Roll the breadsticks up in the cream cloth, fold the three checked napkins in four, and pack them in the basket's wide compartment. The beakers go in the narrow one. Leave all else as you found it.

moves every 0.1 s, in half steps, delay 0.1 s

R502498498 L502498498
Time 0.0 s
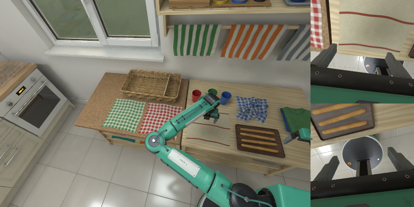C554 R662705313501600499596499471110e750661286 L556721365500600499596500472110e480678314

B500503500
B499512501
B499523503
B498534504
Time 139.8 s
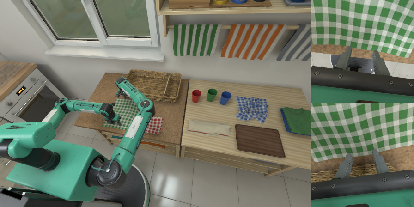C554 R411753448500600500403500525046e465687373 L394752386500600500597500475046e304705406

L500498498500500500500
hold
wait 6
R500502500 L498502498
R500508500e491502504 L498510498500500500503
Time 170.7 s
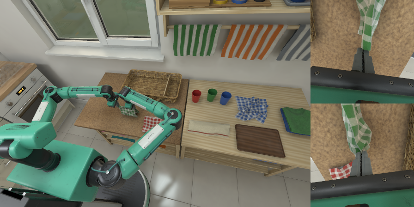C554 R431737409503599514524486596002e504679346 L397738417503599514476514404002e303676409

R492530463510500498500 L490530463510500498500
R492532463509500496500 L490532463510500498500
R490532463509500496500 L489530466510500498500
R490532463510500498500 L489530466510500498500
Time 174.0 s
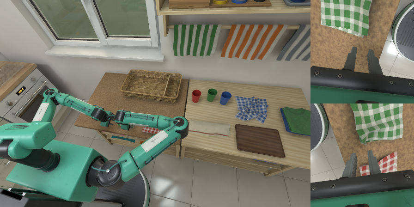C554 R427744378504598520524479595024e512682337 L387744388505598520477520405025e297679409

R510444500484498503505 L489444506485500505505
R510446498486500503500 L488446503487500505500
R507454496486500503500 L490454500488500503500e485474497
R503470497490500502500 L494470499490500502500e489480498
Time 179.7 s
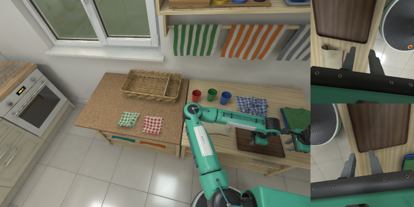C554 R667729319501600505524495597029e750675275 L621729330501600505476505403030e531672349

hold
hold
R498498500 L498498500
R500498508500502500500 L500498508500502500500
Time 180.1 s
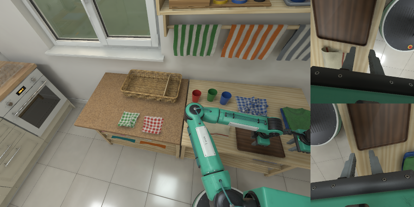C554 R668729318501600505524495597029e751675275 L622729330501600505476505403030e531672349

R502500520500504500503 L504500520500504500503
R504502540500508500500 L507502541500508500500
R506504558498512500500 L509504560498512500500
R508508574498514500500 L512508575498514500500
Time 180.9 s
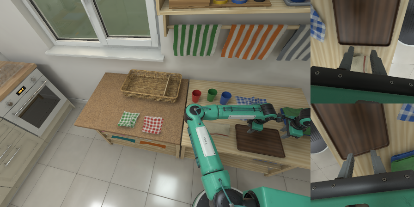C554 R671733344501600503541497591037e742677286 L626733356501600503459503409037e534675350

R505526583498516500504 L514524585500516500505e529518504
R503530583498518500500 L516528585500518500500e536516505
R503532581500518500500 L516532583500518500500
R505534579502518502500 L515534581500516500500
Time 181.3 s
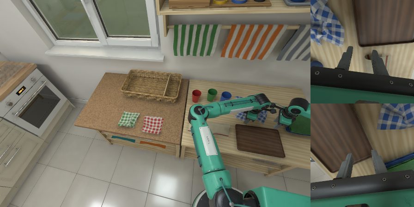C554 R672739363501600500552499585041e733681295 L630739375500600501447501415042e541679350

R506538574500516502504 L514538577500516500504
R505542562500514500500 L514542566502516500500
R503544551500514500500 L511542553502514500500
R502534530502510500500 L507532531502510500500
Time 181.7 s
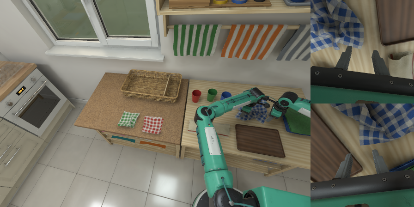C554 R673748379500600499562500578045e724687302 L633748391500600500437500422046e550685350

R501520514502506500500 L505520513
R501508504 L503508503502502500500
hold
hold
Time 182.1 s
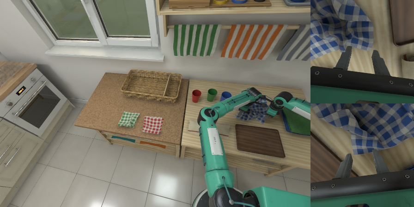C554 R673753382500600500565500576045e722688303 L634752394500600500435500424046e552687350

hold
hold
hold
R502496498 L502498498
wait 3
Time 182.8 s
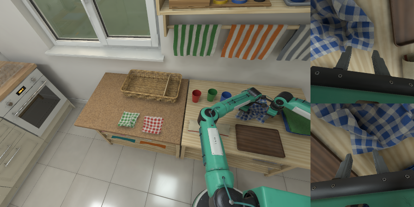C554 R674752382500600500565500576045e722688303 L634753395500600500435500424046e553687350

R500504498 L498502498
R500510498 L498508498500502500500
R502516498500502500500 L498518500500504500500e512508499
R502522500 L500524500500506500500e514508499
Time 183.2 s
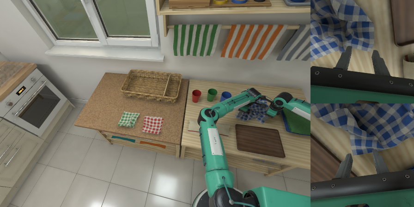C554 R674755382500600500566500575045e722689303 L634755395500600500433500425046e553687350

R502524500500502500500e493506504 L500526500500506500500
R500524498e493506504 L498524500500506500500
R502522498500502498500e491512504 L498524500
R502524498 L500524500502504500500
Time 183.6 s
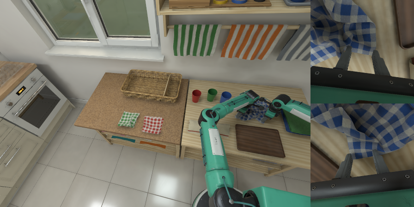C554 R675760382500600500567500574045e722691303 L634761395500600500431500428046e554690350

R500518500500502500500 L500520498500504500500
R500512500 L498512498500504500500
L498504498
hold
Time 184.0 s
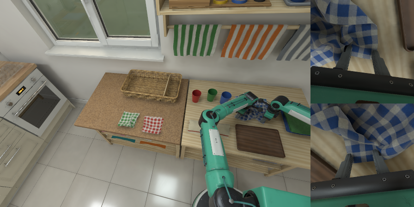C554 R675763382500600500568500574045e721693303 L634764395500600500428500430046e555692349

R500504498
hold
hold
R500504498500500500494 L498504500500500500494
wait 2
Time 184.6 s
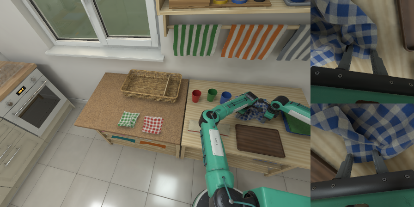C554 R675763382500600500568500574040e721693303 L634764395500600500428500430040e555692349

hold
R500504498500500500495 L498502498500498500495
hold
hold
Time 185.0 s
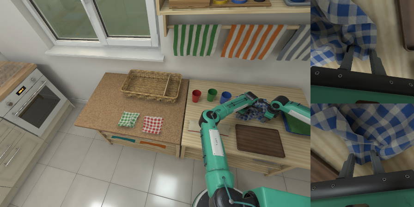C554 R675763382500600500568500574035e721693303 L634764395500600500429500430035e555692349

hold
R500504498500500500495 L498502498500500500495
hold
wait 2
R499504496500500500495 L498502500500500500494
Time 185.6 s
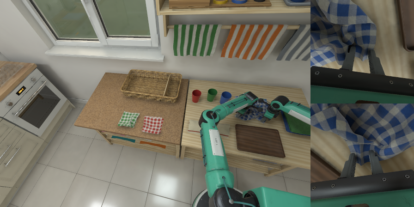C554 R675763382500600500568500574030e721693303 L634764395500600500429500430030e555692349

hold
hold
hold
R500504498500500500494 L500502498500500500496
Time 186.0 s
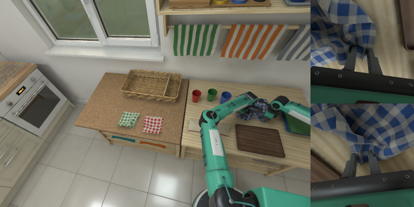C554 R675763382500600500568500574025e721693303 L634764395500600500429500430024e555692349

hold
hold
hold
R499504496500500500495 L498502498500500500494
hold
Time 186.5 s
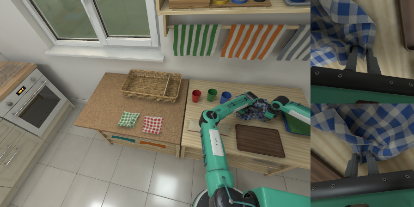C554 R675763382500600500568500574014e721693303 L634764395500600500428500430015e555692349

hold
hold
R500504498500500498496 L498502498500498500495
hold
hold
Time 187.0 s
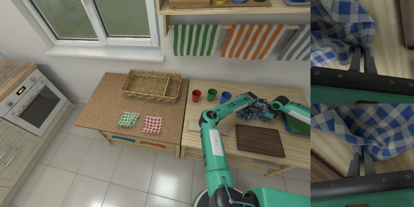C554 R675763382500600500568500574010e721693303 L634764395500600500429500430009e555692349

hold
R499504496500500500497 L500502498500500500497
hold
L500502498500500500505
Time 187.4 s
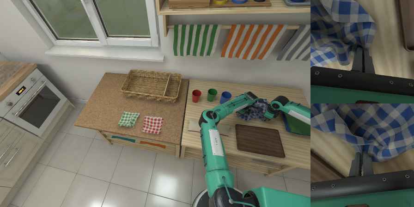C554 R675763382500600500568499574005e721693303 L634764395500600500429500430003e555692349

hold
R500504498500500500497 L498502498500500500497
hold
hold
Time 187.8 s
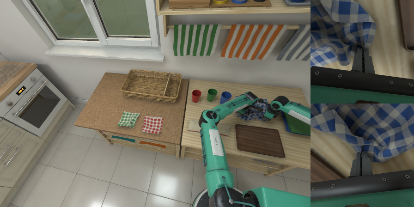C554 R675763382500600500568500573002e721693303 L634764395500600500429500430002e555692349

hold
hold
R500504498500500500504 L498502498500500500504
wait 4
R501500496500498500500 L498500498500498500500
R503496495500496500500 L498496498500496500500
R505486497500492500500 L496486499500492500500
R509476496500490500500 L494476499500488500500
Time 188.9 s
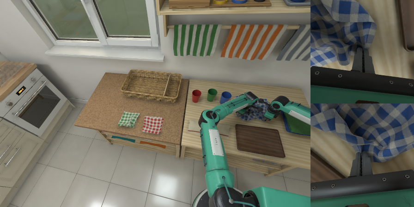C554 R675763382500600500566500575002e722692302 L634764395500600500430500429002e554691349

R515468495500488500500 L491468498500484500500
R520466496500484500500 L491466498500482500500
R522466495500482500500 L489466498500482500500
R522468495500484500500 L487466499500482500500
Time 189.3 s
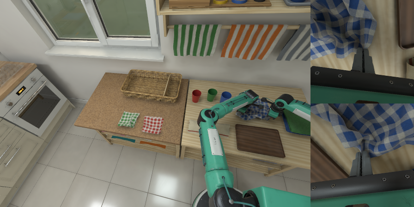C554 R679756382500600500558500582002e725689301 L632757396500600500439500420002e551688350

R523468495500484500500 L487466499500482500500
R523468495500482498500 L487466499500482500500
R523466495500482498500 L487466499500482500500e494482501
R522466495500484500500 L490466500500482500500e496478501
